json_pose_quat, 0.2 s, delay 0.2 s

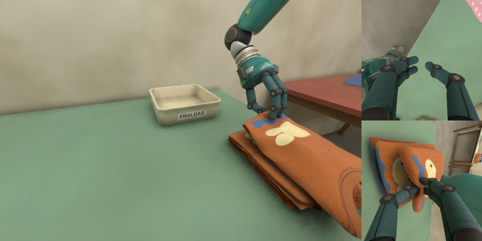R 207 -427 108, -67 30 -68, -62 28 73, 0, tips 0 -12 144, 12 3 146, -12 5 147. L 404 356 201, 0 0 -100, 100 7 0, 14, tips 0 16 146, 12 -15 147, -12 -15 147. Base. Head -46 31. Camera 171 -64 261, 60 -61 -52, -72 -70 0
{"right": {"position": [0.207, -0.427, 0.108], "rotation": [0.217, 0.496, -0.771, -0.335], "gripper": 0.000, "thumb": [0.000, -0.012, 0.144], "index": [0.012, 0.003, 0.146], "middle": [-0.012, 0.005, 0.147]}, "left": {"position": [0.404, 0.356, 0.201], "rotation": [0.002, 0.682, 0.731, 0.001], "gripper": 0.014, "thumb": [0.000, 0.016, 0.146], "index": [0.012, -0.015, 0.147], "middle": [-0.012, -0.015, 0.147]}, "base": [0.000, 0.000, 0.000], "head": [-0.799, 0.548]}

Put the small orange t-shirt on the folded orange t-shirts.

{"right": {"position": [0.210, -0.428, 0.106], "rotation": [0.218, 0.496, -0.771, -0.335], "thumb": [0.000, 0.006, 0.135], "index": [0.012, -0.012, 0.138], "middle": [-0.012, -0.012, 0.138]}, "left": {"gripper": 0.013, "middle": [-0.012, -0.016, 0.147]}, "head": [-0.797, 0.549]}
